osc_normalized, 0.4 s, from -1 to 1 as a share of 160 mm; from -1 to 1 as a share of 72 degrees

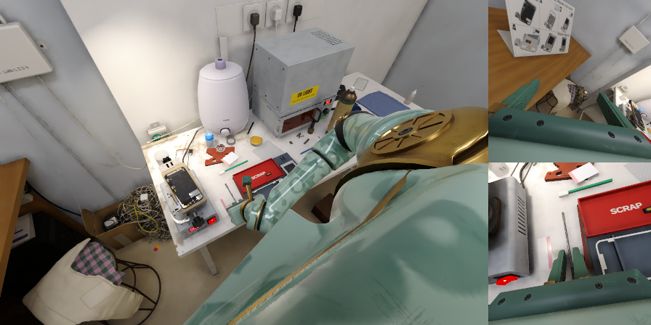R 350 -281 16, 61 -19 -77, -29 -96 0, 14. L 239 457 247, 91 -6 -41, 10 -93 36, 110. Base. Head -46 51. Camera 105 -55 656, 43 -45 -78, -72 -69 0

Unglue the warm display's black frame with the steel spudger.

[0.094, -0.036, 0.114, 0.051, 0.160, -0.002, 0.75, 0.000, 0.000, 0.000, 0.000, 0.000, 0.000, -1.00, 0.000, 0.000, 0.000, 0.000, 0.000]
